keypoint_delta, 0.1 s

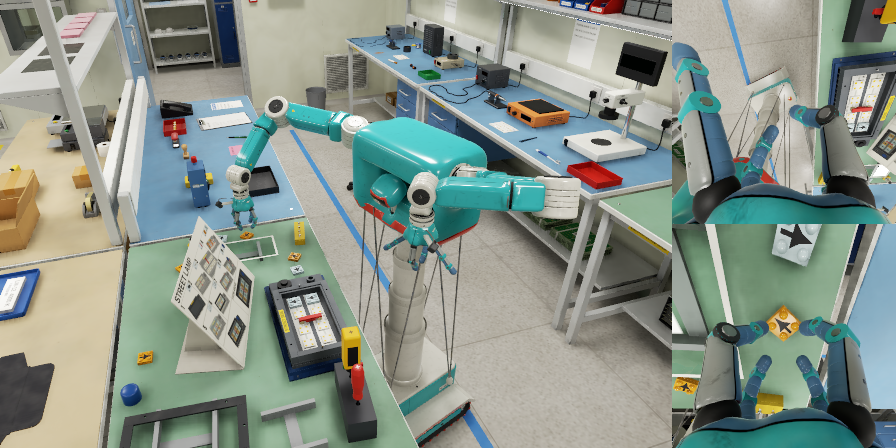R -382 1009 1637, 0 100 1, 44 -1 90, 48, tips 0 -31 123, 31 0 123, 0 30 123, -30 0 123. L 195 761 1024, 1 100 1, -57 1 -82, 22, tips 0 18 123, 95 0 110, 0 -18 124, -96 0 108. Base. Camera 1071, -1 53 85, 100 3 0

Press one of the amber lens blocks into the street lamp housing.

R501500500497501496501501504t500500500i500500500m500500500r500500500 L500500500498500497503500504t500499500i502500498m500500500r501500501 B500500500
